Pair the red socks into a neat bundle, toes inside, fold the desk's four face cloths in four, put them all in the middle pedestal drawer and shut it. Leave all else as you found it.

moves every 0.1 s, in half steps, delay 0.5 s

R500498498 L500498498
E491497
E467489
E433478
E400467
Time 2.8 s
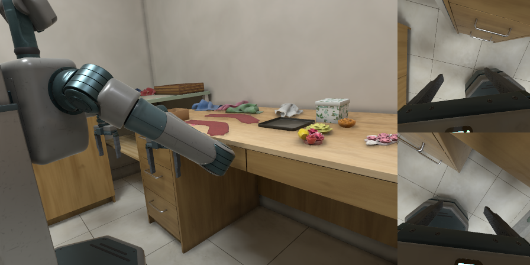C513 R453601494500600500587500451128e507566438 L368596559500600500587500451128e284535569

E377460
E369457
E377460
E401467
E436479
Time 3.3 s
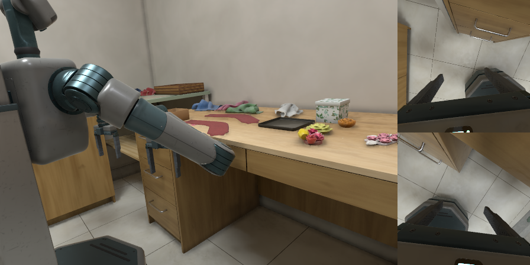C513 R453601494500600500587500451128e507566438 L368596559500600500587500451128e284535569

hold
hold
hold
hold
hold
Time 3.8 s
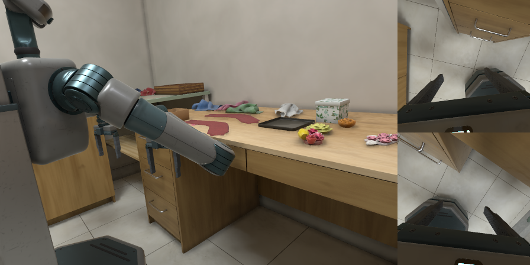C513 R453601494500600500587500451128e507566438 L368596559500600500587500451128e284535569

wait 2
R500496500 L500496500
R500490500e500490500 L500488500e502492501
R500480500e500482500 L500480500e502482501
R500470500e500470500 L501470498e502470501
R499460497e500462500 L499462497e500462500
R499452497e500454500 L499450497e500454500
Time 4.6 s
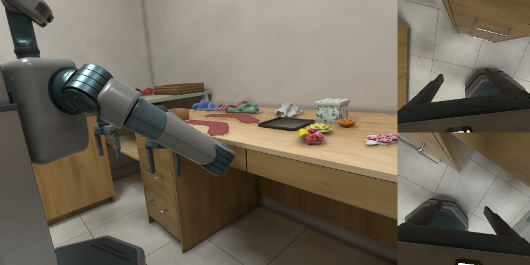C513 R453601494500600500587500451128e507566438 L368596559500600500587500451128e284535569

R499442497e501448503 L498442499e502448501
R500438500e500444504 L500436500e502446501
R500436500e500442504 L500436500e502444501
R500438500e501442503 L501438498e502442501
R499440497e499444502 L499442497e502444501
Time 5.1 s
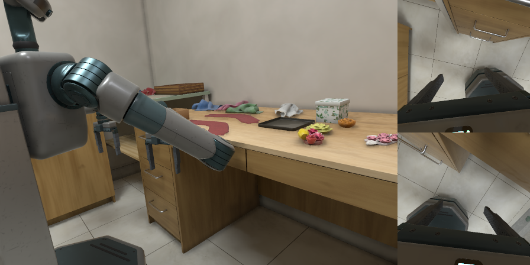C513 R453595494500600500587500451128e507560438 L368589559500600500587500451128e284528569

R499444497e500446500 L499444497e502446501
R499444497e500446500 L499444497e502448501
R500448500e500446500 L501446498e502448501
R500446500e500446500 L500444500e502448501
R500444500e499446502 L500444500e502446501
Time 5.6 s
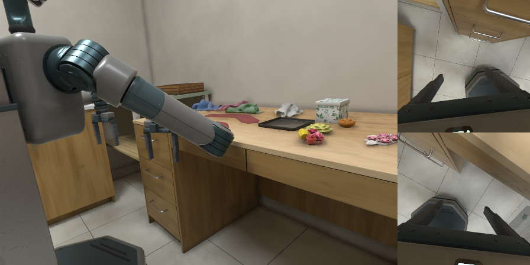C513 R453582494500600500587500451128e508548439 L368576559500600500587500451128e284516569

R499444497e500446500 L500444500e502446501
R499446497e500446500 L499446497e502448501
R499448497e501448498 L499448497e500450500
R500446500e500448500 L499446497e502448501
R500446500e500448500 L501446498e502448501
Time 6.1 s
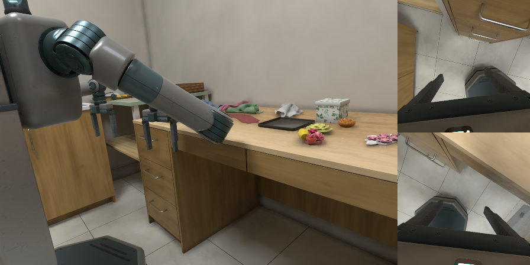C513 R453571494500600500587500451128e508536439 L368565559500600500587500451128e284505569

R500446500e500448500 L501446498e502448501
R499446497e500446500 L501444498e502448501
R499446497e500446500 L498446499e500448500
R499444497e500446500 L498444499e500448500
R499444497e500446500 L498444499e502448501
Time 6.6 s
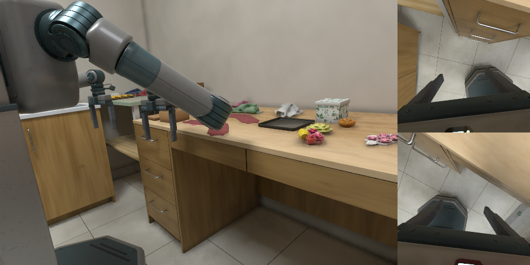C513 R453559494500600500587500451128e508525439 L368554559500600500587500451128e284494569

R499446497e500446500 L501446498e502448501
R500448500e500448500 L501448498e502448501
R500448500e500448500 L501448498e502448501
R500446500e500448500 L499444497e502448501
R499444497e500446500 L499444497e502448501
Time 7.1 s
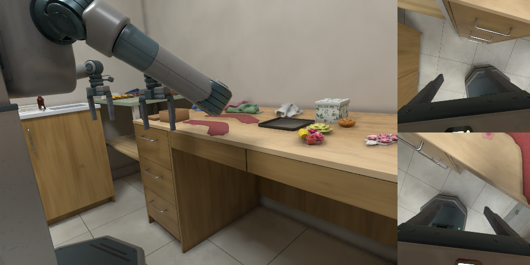C513 R453548494500600500587500451128e508514439 L368542559500600500587500451128e284483569

R499444497e500446500 L499444497e502448501
R499446497e500446500 L498446499e502448501
R499446497e500446500 L498446499e502448501
R501446498e500446500 L498446499e502448501
R501450498e499448497 L501450498e502450501
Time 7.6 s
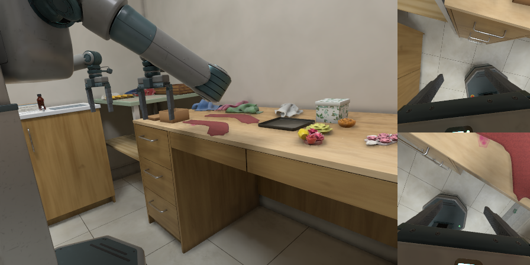C513 R453537494500600500587500451128e507503439 L368531559500600500587500451128e284471569

R500456500e498450495 L501456498e501452498
R498466499e498460495 L501466498e501462498
R499476497e499472497 L499476497e501474498
hold
hold
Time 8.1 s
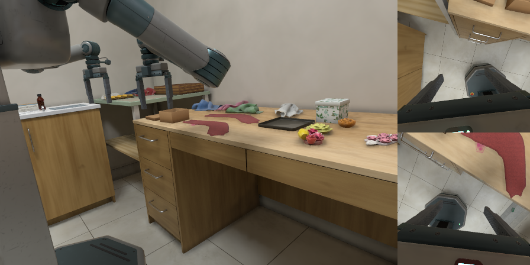C513 R453526494500600500587500451128e508492438 L368520559500600500587500451128e284460569

hold
hold
B505498496
B514494487
B524488478
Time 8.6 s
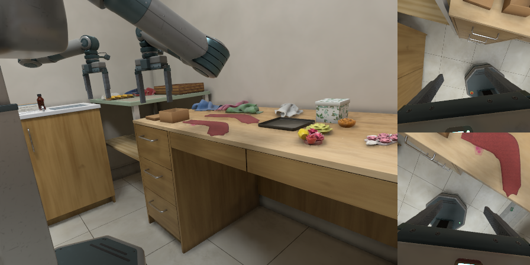C513 R453522494500600500587500451128e507486438 L368516559500600500587500451128e284455569

B533483469
B542479462
L503496497 B548476456
B551473452
B553472449
B553472449
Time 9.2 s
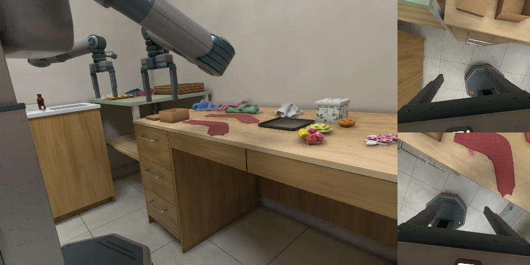C513 R464521494500600500584500446128e516486435 L384516565501600500584499446128e301455579

B551473452
B547476456
B541479461
B533484468
B524488477
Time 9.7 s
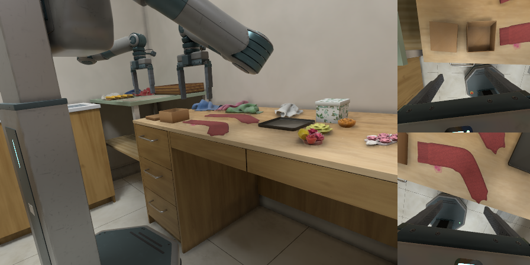C513 R502522491500600500573500432128e541486423 L435516575500600500573500432128e356455604

R494496499 B514493487
hold
hold
hold
hold
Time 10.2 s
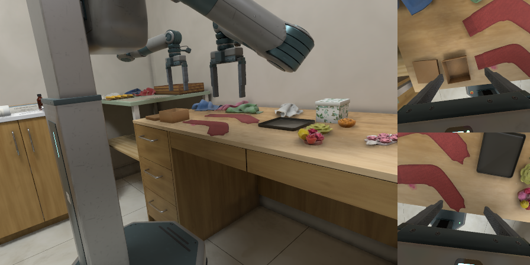C513 R529522484499600500563500423128e558486412 L474516576499600500563500423128e399455616

hold
hold
hold
hold
hold
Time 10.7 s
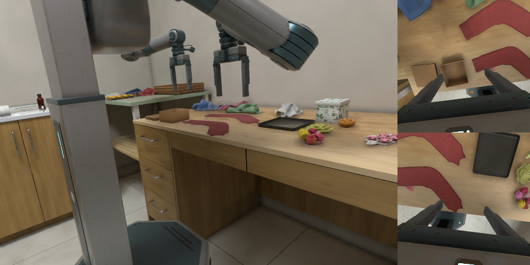C513 R529521483500600500563500422128e559486411 L475516576500600500563500422128e401455616

hold
hold
E505502
E526510
E558521
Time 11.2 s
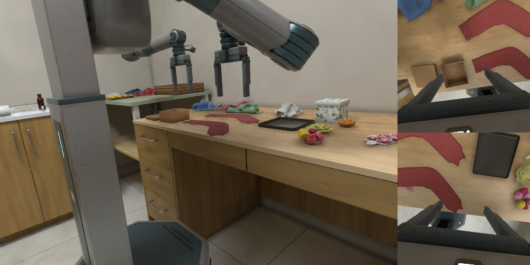C513 R530521484500600500563500422128e559486411 L475516576500600500563500422128e401455616

E589533
E607539
E606539
E584531
E551519
hold
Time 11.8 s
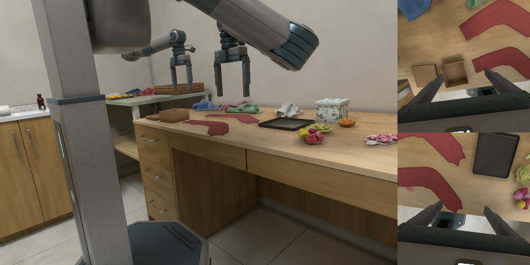C513 R530521484500600500563500422128e559486411 L475516576500600500563500422128e401455616

hold
hold
hold
hold
hold
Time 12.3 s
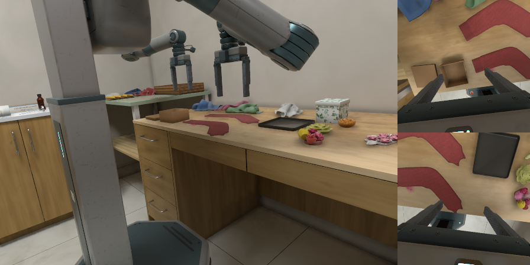C513 R530521484500600500563500422128e559486411 L475516576500600500563500422128e401455616

R493500502500492500493e511486506 L507500485500514500493
R485500506500484500486e520474511 L516500474500528500486
R481502508500476500500e527464514 L522502464500540500500
R480504509500474500492e529460518 L525504463500542500492
R480506509500474500500e529460518 L523506462500542500500
R478508508502476501493e523462519 L522508464500542500493
R478510508502476501500e524462517 L522510464501542498500
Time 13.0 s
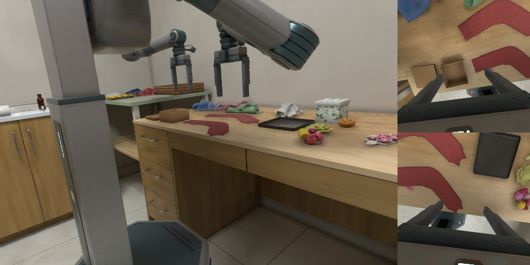C513 R529522484500600500566500425114e560484412 L476516574500600500558500418114e403455616

R480512509502476501493e522464518 L521512465501542498493
R481514508500476500500e518470520 L519514467500540500500
R481514508500476500492e512478520 L520516470500540500492
R481516508500476500500 L517520470500540500500
R481518508500478500493 L516522471500540500493
